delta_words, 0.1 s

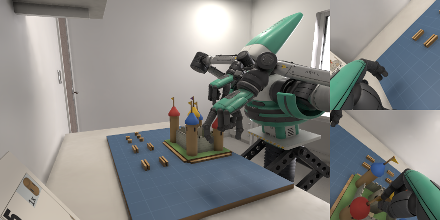R 210 133 797, -13 99 4, -96 -12 -25, 0, tips 15 41 125, 16 55 126, 6 44 70, -10 40 62, -21 40 55. L 163 177 536, 0 100 -1, 98 0 18, 70, tips 15 -4 124, 24 -89 125, 6 -90 126, -10 -40 66, -22 -39 60. Base. Camera 347, 0 18 98, 100 3 0

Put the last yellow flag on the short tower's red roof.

R right 0t500498500i500501500m500500501r500500501l500500500 L right 0 open 1t500500500i500500500m500500500r500500500l500500500 B500500500
